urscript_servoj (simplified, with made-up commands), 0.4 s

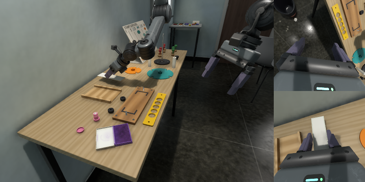R joints -8 -6 4 77 76 -37 -152, 267 -445 54, -9 -71 -70, -99 13 0, 49. L joints 33 32 -55 93 -66 -35 -99, 445 88 171, 13 -33 -94, -65 -74 17, 94. Torso joints 621. Base. Camera 955 10 408, -79 -34 -51, -37 93 -4
right: servoj([-0.1449, -0.1040, 0.0668, 1.3478, 1.3204, -0.6382, -2.6610])
right: rq_move(121)
left: servoj([0.5831, 0.5551, -0.9610, 1.6196, -1.1465, -0.6066, -1.7290])
left: rq_move(0)
set_torso([0.621])
set_base([0.000, 0.000, 0.0000])

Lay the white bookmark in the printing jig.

right: servoj([-0.2617, -0.0856, -0.0644, 1.5333, 1.2736, -0.6115, -2.7901])
right: rq_move(129)
